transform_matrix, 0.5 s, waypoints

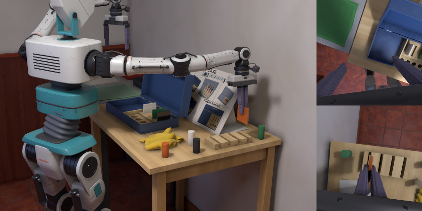R 447 -703 144, -7 -13 -99, -86 51 0, 7. L 503 75 357, 0 0 -100, 0 -100 0, 128. Base. Camera -1256 -1378 744, 79 53 -31, 56 -83 0
right matrix: -0.504 -0.861 -0.073 0.447 -0.851 0.509 -0.127 -0.703 0.146 -0.002 -0.989 0.144; gripper: 0.007
left matrix: 1.000 0.000 -0.001 0.503 0.000 -1.000 0.000 0.075 -0.001 0.000 -1.000 0.357; gripper: 0.128
base: 0.000 0.000 0.000

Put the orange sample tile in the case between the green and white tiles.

right matrix: -0.286 -0.958 -0.029 0.422 -0.945 0.287 -0.156 -0.635 0.158 -0.017 -0.987 0.186; gripper: 0.000
left matrix: 1.000 0.000 0.000 0.503 0.000 -1.000 0.000 0.075 0.000 0.000 -1.000 0.357
